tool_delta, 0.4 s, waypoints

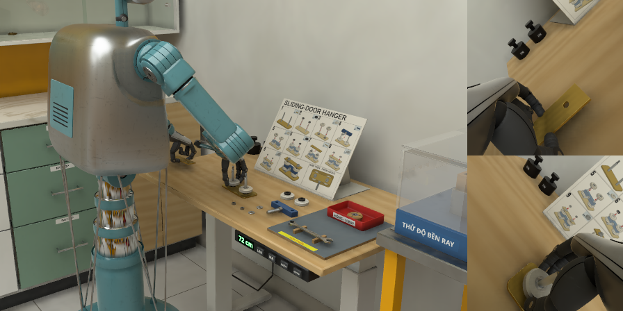R -1 723 1964, 0 100 0, 69 0 73, 41, tips 15 18 124, 21 74 125, 4 73 125. L -200 732 2191, 0 100 -1, -81 0 -59, 17, tips 17 -25 107, 18 -68 108, 6 -45 63. Base. Camera 749, 0 31 95, 100 0 0

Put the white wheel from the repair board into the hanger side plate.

R500500500500500500510t500493500i500507500m500508500 L500500500500500500485t499494497i501508497m500500501
